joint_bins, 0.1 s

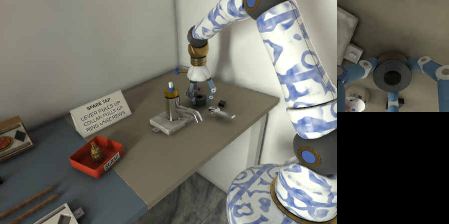R joints 11 29 -6 92 3 59 71, 533 -133 28, 0 -1 -100, 2 -100 1, 51, tips 0 -34 146, 29 16 146, -29 18 146. Torso joints 394. Base. Camera -7 458 473, 67 -52 -53, -66 -75 -9

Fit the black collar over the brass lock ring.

128 124 128 122 127 137 127 66 128 128 128 128 128 128 128 128 128 128 128 128 128
